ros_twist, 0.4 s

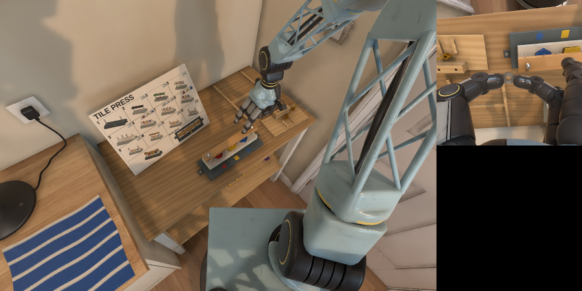R 584 42 946, -1 0 -100, -50 87 1, 14, tips 0 -21 158, 30 97 176, 0 17 160, -30 97 176. Base. Head 1 59. Camera 8 205 1646, 52 1 -85, 2 -100 0

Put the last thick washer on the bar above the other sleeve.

twist: {linear: {x: -0.037, y: 0.073, z: -0.033}, angular: {x: 0.00, y: 0.00, z: 0.00}}
gripper: {position: 0.000}
thumb: {thumb_x: 0.000, thumb_y: 0.000, thumb_z: 0.000}
index: {index_x: 0.000, index_y: 0.000, index_z: 0.000}
middle: {middle_x: 0.000, middle_y: 0.000, middle_z: 0.000}
ring: {ring_x: 0.000, ring_y: 0.000, ring_z: 0.000}
cmd_vel: {linear: {x: 0.000, y: 0.000}, angular: {z: 0.000}}
head: {pan: 0.00, tilt: 0.00}
